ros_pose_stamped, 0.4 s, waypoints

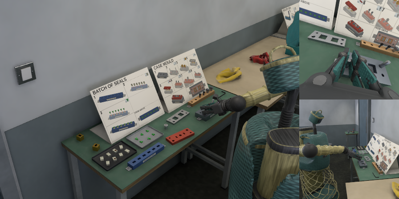R 605 202 65, 60 61 -52, 71 -70 0, 10. Base. Camera -988 534 1058, 86 0 -50, 0 -100 0
pose: {position: {x: 0.6049, y: 0.2021, z: 0.0647}, orientation: {x: -0.805, y: -0.338, z: -0.450, w: 0.188}}
gripper: {position: 0.0103}
base: {forward: 0.0000, left: 0.0000, turn_left: 0.000}

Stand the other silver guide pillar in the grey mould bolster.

pose: {position: {x: 0.6049, y: 0.2020, z: 0.0637}, orientation: {x: -0.805, y: -0.339, z: -0.449, w: 0.189}}
gripper: {position: 0.0234}
base: {forward: -0.0002, left: 0.0000, turn_left: 0.000}
